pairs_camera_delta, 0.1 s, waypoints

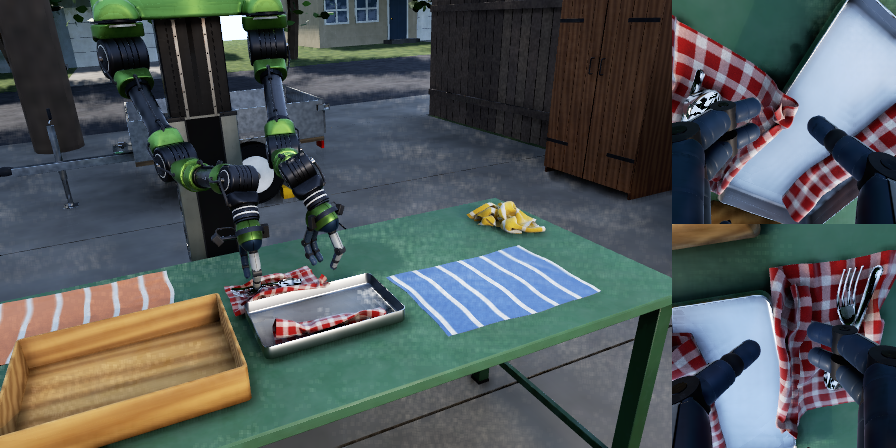R -197 128 1218, 3 90 43, -34 -40 85, 38, tips 0 -28 145, 12 27 147, -12 27 146. L -28 92 1269, 5 92 38, 75 21 -62, 38, tips 0 28 145, 12 -27 147, -12 -27 147. Base. Camera 673, -5 -92 -39

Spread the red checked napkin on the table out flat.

R: position x=-16 y=-22 z=+16 rotation rx=+1.7 ry=-0.7 rz=+0.4 grip=+2 thumb thumb_x=+0 thumb_y=+0 thumb_z=+0 index index_x=+0 index_y=+1 index_z=+0 middle middle_x=+0 middle_y=+2 middle_z=+0 | L: position x=-8 y=-17 z=+26 rotation rx=+0.3 ry=+4.4 rz=+1.9 grip=+2 thumb thumb_x=+0 thumb_y=+1 thumb_z=+0 index index_x=+0 index_y=-2 index_z=+0 middle middle_x=+0 middle_y=-2 middle_z=+0 | base forward=+0 left=+0 turn_left=+0.0
